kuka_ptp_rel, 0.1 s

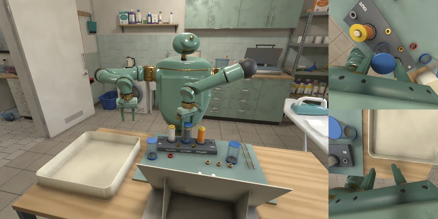R joints 101 61 -92 121 128 -110 76, 408 -264 1046, 1 0 -100, 34 -94 1, 45. L joints 119 20 -117 122 120 -75 159, 350 63 1004, 0 1 -100, 69 -73 0, 57. Torso joints 355. Base. Camera 1211 116 1479, -90 -19 -40, -21 98 0

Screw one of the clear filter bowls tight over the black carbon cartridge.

L: PTP_REL {A1 -0.97, A2 0.45, A3 0.88, A4 0.05, A5 -0.32, A6 -1.20, A7 -5.56}
L: GRIP(54.6)
